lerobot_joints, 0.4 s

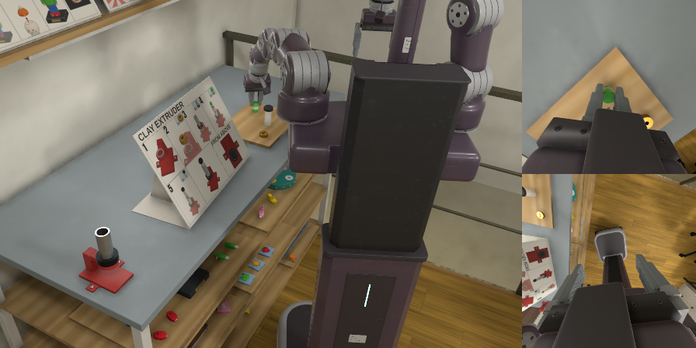R joints -30 8 6 112 0 55 30, 350 -23 390, 0 0 -100, 0 -100 0, 94. L joints 14 87 7 30 0 37 0, 666 335 56, 29 7 -95, 24 -97 0, 23. Torso joints 816. Base. Camera -1042 259 909, 82 2 -57, 5 -100 3
{"right_j1.pos": -29.9, "right_j2.pos": 7.6, "right_j3.pos": 5.6, "right_j4.pos": 112.3, "right_j5.pos": 0.0, "right_j6.pos": 54.5, "right_j7.pos": 29.9, "right_grip.pos": 100, "left_j1.pos": 13.6, "left_j2.pos": 87.4, "left_j3.pos": 7.5, "left_j4.pos": 30.4, "left_j5.pos": 0.2, "left_j6.pos": 37.4, "left_j7.pos": 0.2, "left_grip.pos": 25, "t1.pos": 816.1, "forward.pos": 0.0, "left.pos": 0.0, "turn_left.pos": 0.0}

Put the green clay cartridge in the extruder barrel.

{"right_j1.pos": -30.0, "right_j2.pos": 7.4, "right_j3.pos": 5.6, "right_j4.pos": 112.4, "right_j5.pos": -0.1, "right_j6.pos": 54.5, "right_j7.pos": 30.0, "right_grip.pos": 100, "left_j1.pos": 14.6, "left_j2.pos": 72.7, "left_j3.pos": 16.0, "left_j4.pos": 42.4, "left_j5.pos": 1.1, "left_j6.pos": 33.0, "left_j7.pos": -0.9, "left_grip.pos": 20, "t1.pos": 816.2, "forward.pos": 0.0, "left.pos": 0.1, "turn_left.pos": 0.0}
